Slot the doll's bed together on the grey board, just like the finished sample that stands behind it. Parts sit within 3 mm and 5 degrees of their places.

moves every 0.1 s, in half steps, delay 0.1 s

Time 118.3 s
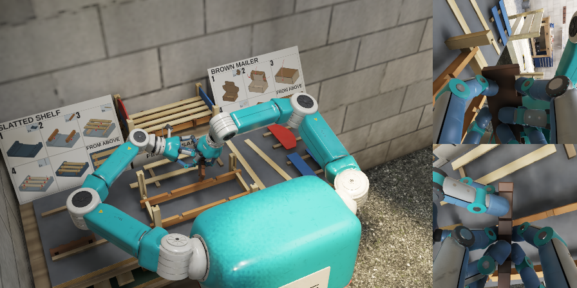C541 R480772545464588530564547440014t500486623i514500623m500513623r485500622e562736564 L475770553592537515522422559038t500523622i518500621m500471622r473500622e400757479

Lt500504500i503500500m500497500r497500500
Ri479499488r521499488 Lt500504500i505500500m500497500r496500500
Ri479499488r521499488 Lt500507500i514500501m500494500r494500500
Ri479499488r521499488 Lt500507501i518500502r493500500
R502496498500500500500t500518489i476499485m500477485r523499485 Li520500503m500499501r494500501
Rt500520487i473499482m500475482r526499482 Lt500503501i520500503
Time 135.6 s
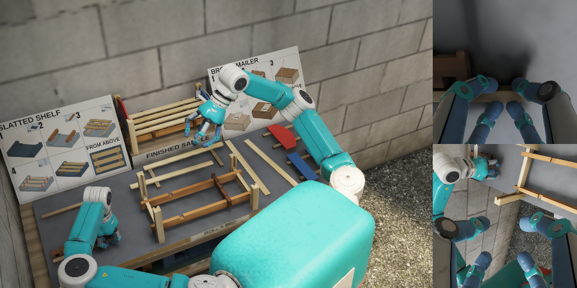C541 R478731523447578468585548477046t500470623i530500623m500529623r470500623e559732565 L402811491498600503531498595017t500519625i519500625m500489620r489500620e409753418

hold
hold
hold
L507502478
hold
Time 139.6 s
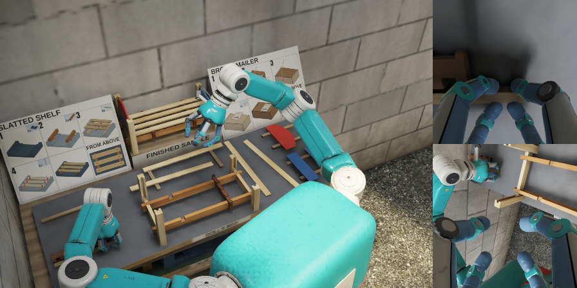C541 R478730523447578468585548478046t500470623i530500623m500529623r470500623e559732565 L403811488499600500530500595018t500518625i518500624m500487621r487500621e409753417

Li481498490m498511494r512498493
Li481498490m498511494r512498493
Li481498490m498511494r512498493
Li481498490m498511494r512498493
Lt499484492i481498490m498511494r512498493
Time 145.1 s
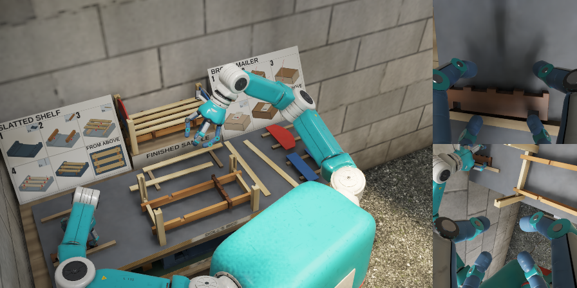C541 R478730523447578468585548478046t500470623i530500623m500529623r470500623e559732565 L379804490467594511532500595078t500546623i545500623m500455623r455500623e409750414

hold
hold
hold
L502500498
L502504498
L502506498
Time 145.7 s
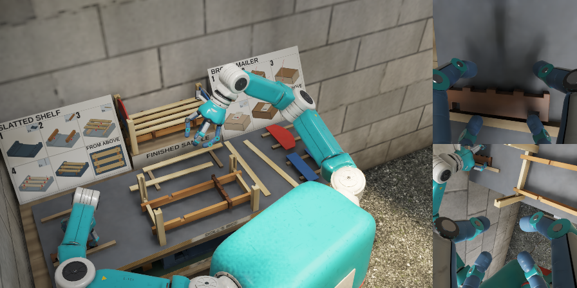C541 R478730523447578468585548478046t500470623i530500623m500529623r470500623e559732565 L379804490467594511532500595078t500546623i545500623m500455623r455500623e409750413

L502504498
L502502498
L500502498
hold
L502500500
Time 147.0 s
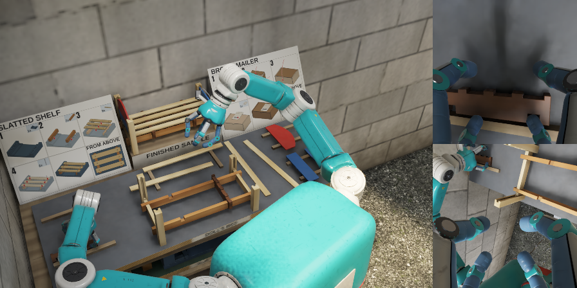C541 R478730523447578468585548478046t500470623i530500623m500529623r470500623e559732565 L379807490468594511532500595078t500546623i545500623m500455623r455500623e409751414

hold
hold
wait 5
L500498502
L496496508r498500501
L494496514
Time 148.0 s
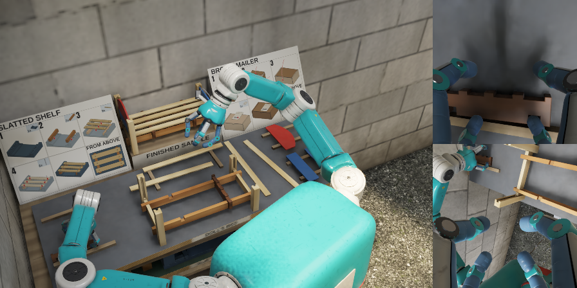C541 R478730522447578468585548478046t500470623i530500623m500529623r470500623e559732565 L379807490467594511532500595078t500546623i545500623m500455623r454500623e409751414

L491496520
L489498524
L485498526r501500500
L485498528
L487496526r502500500
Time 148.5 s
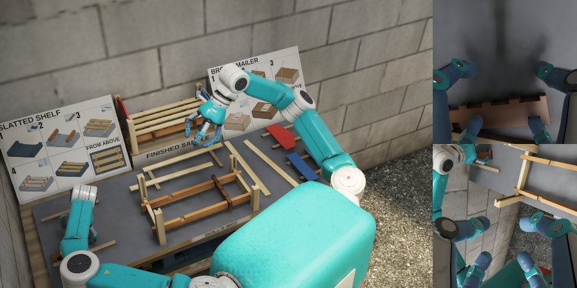C541 R478730523447578468585548478046t500470623i530500623m500529623r470500623e559732565 L376806496468594511532500595078t500546623i545500623m500455623r452500624e410752420

L489496522
L493496516r502500499
L496496512
Lr502500499
Lr501500500
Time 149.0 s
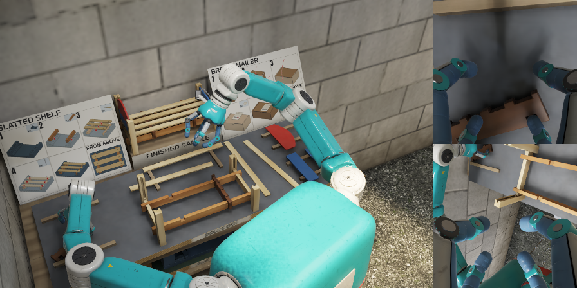C541 R478730523447578468585548478046t500470623i530500623m500529623r470500623e559732565 L373806501468594511532500595078t500546623i545500623m500455623r454500623e412753427

Lr500500501
Lr499500500
hold
hold
hold
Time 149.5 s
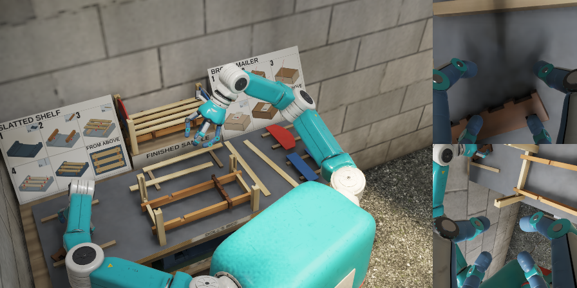C541 R478730523447578468585548478046t500470623i530500623m500529623r470500623e559732565 L373806501467594511532500595078t500546623i545500623m500455623r454500623e412753427

R506506506500498496500 L502490498t500498500i498500500m500502500r502500500
R513518516500494490500 L502480496502498500500t500497500i496500500m500504500r504500500
R521532531499490482500 L508470490506492498500t500493499i490500499m500510499r510500499
R527544539499488476500 L517464483510482494500t500498500i497500500m500503500r504500500
R531550543499486472500 L525460473518472491500i501500500m500499500r499500500
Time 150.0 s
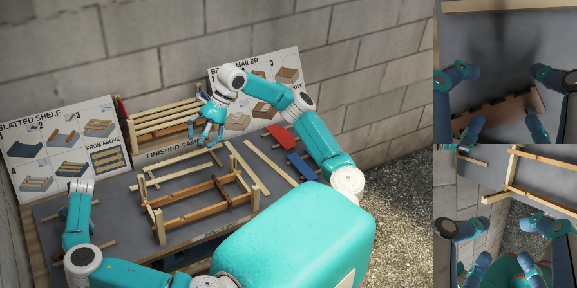C541 R481736527457583465590540482046t500470623i530500623m500529623r470500623e559734566 L374802500468594513528497596068t500541623i540500622m500460622r460500622e411752425

R531550543499486472500 L531458465524464489500i504500501r497500501
R523538533501490478500 L531464461526462489500
R515522521500492486500 L531470463524464489500
R508510510 L525478473518472491500
R504502502 L517486483510482494500
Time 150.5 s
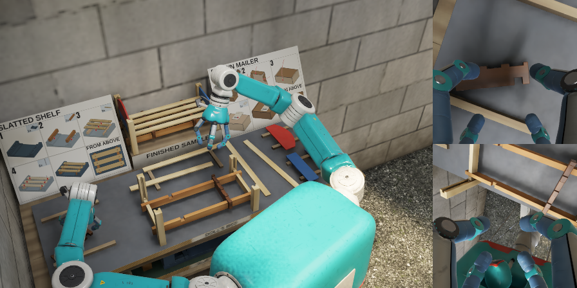C541 R488747537477589461597521491046t500470623i530500623m500529623r470500623e560739567 L382793491470593524495474596071t500542623i543500623m500458623r458500623e409748410

L508492492504490498500
L502494496
hold
hold
L496504502496500494500
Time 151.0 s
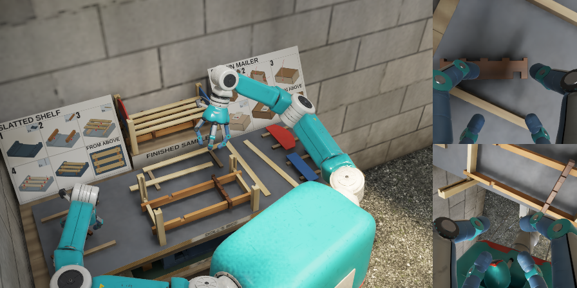C541 R488747537477589461597521491046t500470623i530500623m500529623r470500623e560740567 L383792490470592525488471595071t500542623i543500623m500458623r458500623e409747406

L490514508488500488500
L479528517481500479500
L475538523475500471500
L475544521475500471500
L479548517477500475500
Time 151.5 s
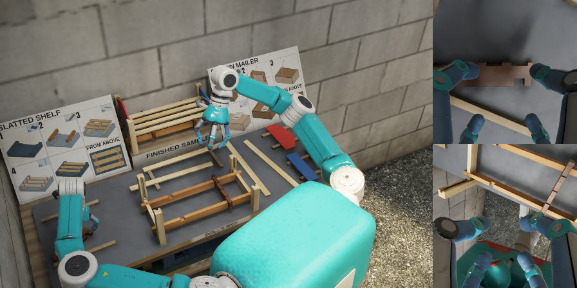C541 R488747537477589461597521491046t500470623i530500623m500529623r470500623e560740567 L379800494489599510484488598071t500542623i543500623m500458623r458500623e410750419

L486544512484500485500
L494538506492500494500
L498526500498498498500
L498516498
L500506498
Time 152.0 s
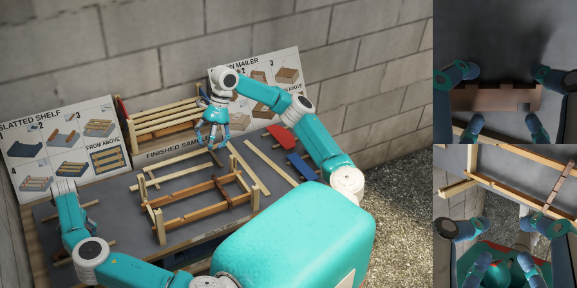C541 R488747537477589461597521491046t500470623i530500623m500529623r470500623e560740567 L377810496500600501483499599071t500542623i543500623m500458623r458500623e414756434

hold
hold
hold
hold
L504498498t500495500i495500500m500505500r505500500
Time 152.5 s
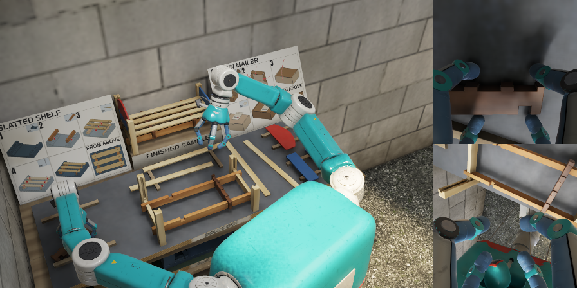C541 R488747537477589461597521491046t500470623i530500623m500529623r470500623e560740567 L377811496499600501483499599071t500542623i543500623m500458623r458500623e414757433

L506500498
Lt500495500i495500500r505500500
Lt500495500i495500500m500505500r505500500
Lt500495500i495500500m500505500r505500500
L502496498t500495500i495500500r505500500
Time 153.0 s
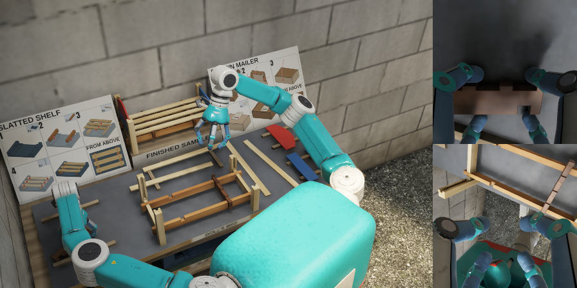C541 R488747537477589461597521491046t500470623i530500623m500529623r470500623e560740567 L377812496499600501483499599059t500536623i537500623m500463623r463500623e414757433

Lt500495500i494500500m500504500r505500500
Lt500495500i494500500m500504500r506500500
Lt500495500i494500500m500504500r506500500
Lt500495500i494500500m500504500r506500500
Lt500495500i494500500m500504500r506500500
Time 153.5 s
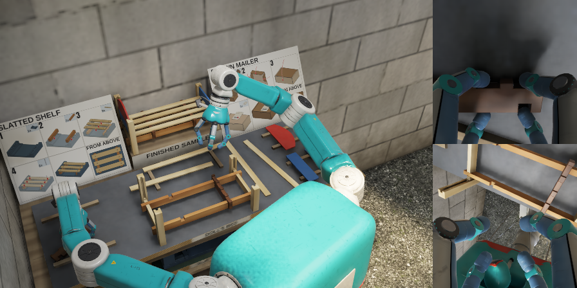C541 R488747537477589461597521491046t500470623i530500623m500529623r470500623e560740567 L377812496499600501483499599047t500528623i529500623m500468623r471500623e414757433

Lt500499500i499500500m500499500r506500500
Lt500497499i494500498m500505499r505500498
Lt500491496i484500494m500516495r515500494
Lt500484493i475500488m500526490r523500489
Lt500483492i473500486m500527488r524500488
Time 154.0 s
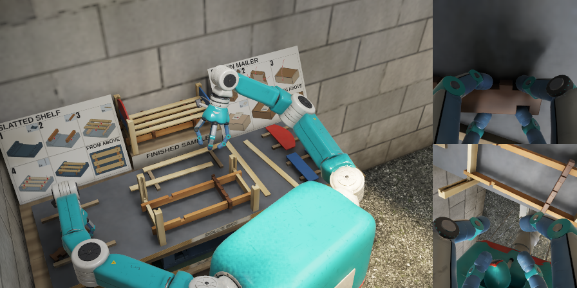C541 R488747537477589461597521491046t500470623i530500623m500529623r470500623e560740567 L377812496499600501483499599040t500524622i526500623m500470623r477500622e414757433

Lt500485493i475500487
Lt500487494m500527488r521500489
Lm500526489
Li475499488r520499490
hold
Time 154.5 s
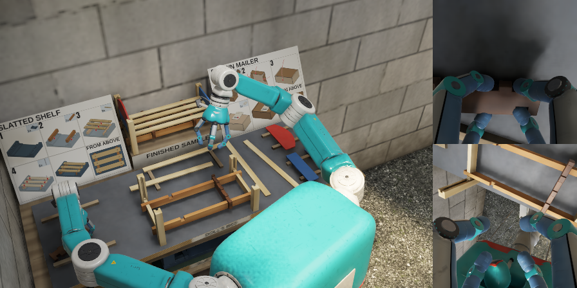C541 R488747537477589461597521491046t500470623i530500623m500529623r470500623e560740567 L378811496499600501483499599038t500521621i524500622m500470623r479500622e414757433

Li475499487m501526488r519499490
Li475499487m501526488r519499490
Li475498487m501526488r519498490
Li475498488m501526489r519498491
Li475498488m501526489r519498491
Li475498488m502526488r519498491
Li475497488m502526488r519497491
Lt500489495i475497488m502526488r519497491
Li475497488m502526488r519497491
Li475497487m502527488r519497490
Li475496487m502527488r519496490
Li475496487m502527488r519496491
Li476496488m502527488r519496491
Li476496487m502527487r518496490
Lt500490495i475496487m503527487r518496491
Li475496487m503527487r518495491
Li476495487m503527487r518495491
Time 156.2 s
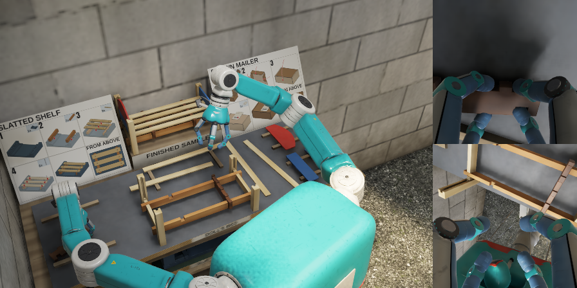C541 R488747537477589461597521491046t500470623i530500623m500529623r470500623e560740567 L378811496499600501483499599037t500520621i524500622m500470623r479500621e414757433

Li476495487m503527487r518495491
Rt500497500i503500500m500503500r497500500 Li476495487m503527487r518495491
R498506494t500495500i505500500m500505500r495500500 L500490498i476495487m503527487r518495491
R496516490m500505500 L502478498t500491496i476495488m503527487r518495492
R494530486 L510460498504506502500i476495488m503527487r517495492
R493538482e502518504 L522444501510514502500i476495488m503527487r517494492
R491536480 L540430501518524501500i476495487m503527487r518494491
R495526484 L560426500526534501500i476494487m503527487r517494491
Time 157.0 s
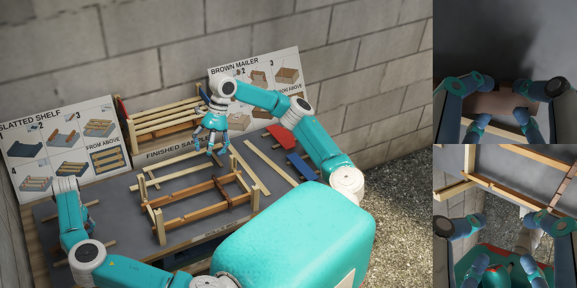C541 R486754534477589461597521491055t500466623i534500623m500534623r466500623e560743568 L380804496498600504488496599037t500520621i524500622m500470623r479500622e412753429

R498514490 L574424501534542501500i476494488m503527487r517494492
R500504496 L584424501538548501500i476494488m503527487r517494492
L588426503540552501500i476494488m503527487r517494492
L590430503540554501500t500492497i476494488m503527487r517494492
L594436507540552501500i476494488m503527487r517493492
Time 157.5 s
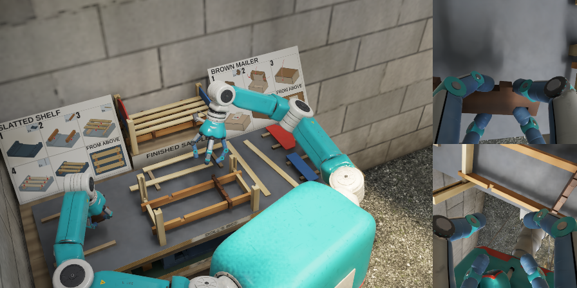C541 R485758532477589461597521491056t500465623i534500623m500534623r465500623e559745568 L399785498503594534528466590037t500520621i524500622m500470623r479500622e409748410

L600446511540552501500i476494488m503527487r517493492
L608456516540552501500i476494488m503527487r517493492e499510476
L613464520540552501500i476493487m504527486r517493492e498514492
L617470524540550501500i476493487m504527486r516493492
L619476526540550501500i476493487m504527486r516493492
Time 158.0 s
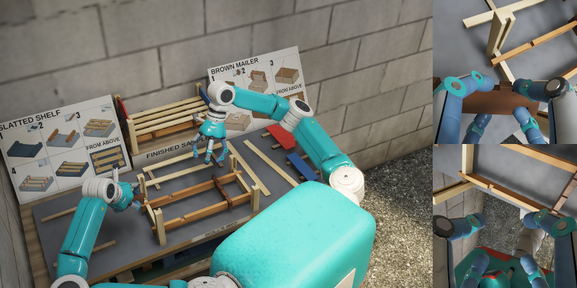C541 R485758532477589461597521491056t500465623i534500623m500534623r465500623e559745568 L427771503524576560565442548037t500520622i524500622m500470622r479500622e409750402

L619482528538548503500t501493496i476493487m504527487r516493492
L619492530536546503500i476493487m504527487r516492492
L619500532536546501500i476493487m504527487r516492492
L615510534534542501500t501493497i476493487m504527487r516492492
L607512532530538501500i476493487m504527487r516492492
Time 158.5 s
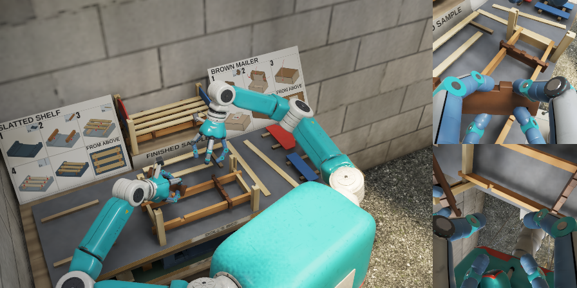C541 R485758532477589461597521491056t500465623i534500623m500534623r465500623e559745568 L460768512551555566577437493037t500520621i524500622m500470622r479500622e409761414

L597510529526534501500i476492487m504527487r516492492
L573508523520526501500i476492487m504527487r516492492
L549504516514518500500t501494497i476492487m504527487r516492492
L526500507508508500500i476492487m504527487r516492492
L510498500i476492487m504527487r516491492
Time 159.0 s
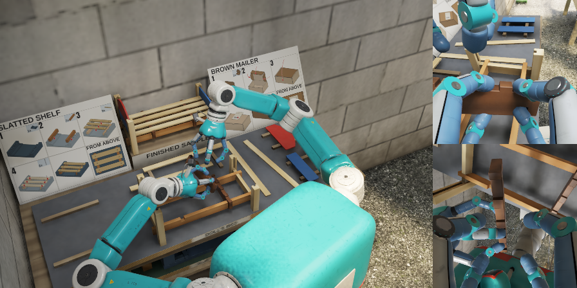C541 R485758532477589461597521491056t500465623i534500623m500534623r465500623e559745568 L483772520568543559571443459037t500520621i524500622m500470622r479500622e414772429

Lt501494498i476492487m504527487r516491493
Lt501494498i476492487m504527487r515492493
Lt501494498i476491487m504527487r515492493
R502504492506502500500 Li476491488m504527487r515492493
R504512486510502502500 Lt501494497i476491487m504528487r515492493
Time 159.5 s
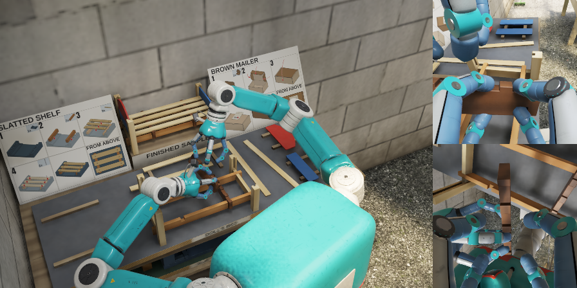C541 R485758532477589462597521491056t500465623i534500623m500534623r465500623e559745568 L484772521568542559571444458037t500521622i524500622m500470622r479500622e414773430

R503522480514500504500 Lt501494497i476491487m504528487r515492493
R499534478514502504500 Lt501494497i476491487m504528487r515492493
R495540478510502504500 Li476491488m504528487r515492493
R493538482506500502500 Lt501494498i476491488m505528487r515492493
R494530486 Lt501494498i476491488m505528487r515492493
